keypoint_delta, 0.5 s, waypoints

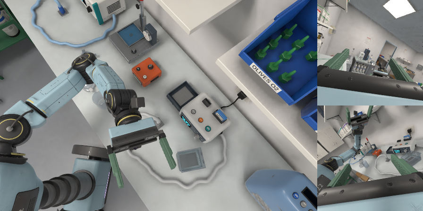R -79 602 -237, 10 7 99, 95 29 -11, 110. L -10 445 -14, 36 -29 -89, -93 -20 -31, 110. Camera 939, 3 95 30, 100 -4 0

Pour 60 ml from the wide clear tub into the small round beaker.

R500500500 L537604445533632482486683539
